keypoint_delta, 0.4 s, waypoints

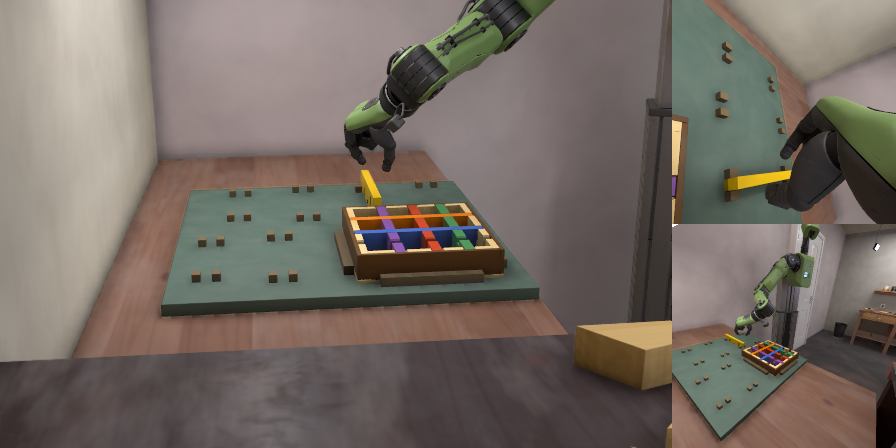R 58 365 1502, 16 88 44, -83 -12 54, 19, tips 15 23 124, 15 71 126, 6 44 74, -10 40 66. Base. Camera 483, 0 30 95, 100 1 0

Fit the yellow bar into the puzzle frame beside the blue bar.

R510517540478463572467465542t500500500i500499499m500500500r500500500 B500500500
